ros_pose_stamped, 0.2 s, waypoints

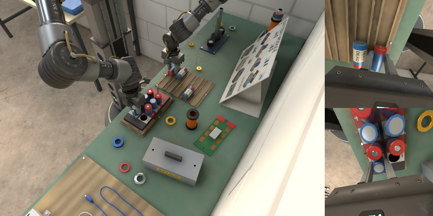R 362 -231 867, 0 -1 -100, 98 17 0, 31. L 286 95 827, 0 0 -100, -98 -17 0, 31. Base. Camera 894 -529 1708, -43 38 -82, 70 71 -4
right_pose: {position: {x: 0.3621, y: -0.2306, z: 0.8667}, orientation: {x: 0.643, y: 0.766, z: -0.002, w: 0.002}}
right_gripper: {position: 0.0306}
left_pose: {position: {x: 0.2862, y: 0.0954, z: 0.8270}, orientation: {x: 0.766, y: -0.643, z: -0.001, w: 0.001}}
left_gripper: {position: 0.0307}
base: {forward: 0.0000, left: 0.0000, turn_left: 0.000}

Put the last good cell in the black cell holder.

right_pose: {position: {x: 0.3617, y: -0.2294, z: 0.8661}, orientation: {x: 0.643, y: 0.766, z: 0.002, w: 0.001}}
right_gripper: {position: 0.0406}
left_pose: {position: {x: 0.2867, y: 0.0963, z: 0.8389}, orientation: {x: 0.766, y: -0.643, z: -0.001, w: 0.002}}
left_gripper: {position: 0.0006}
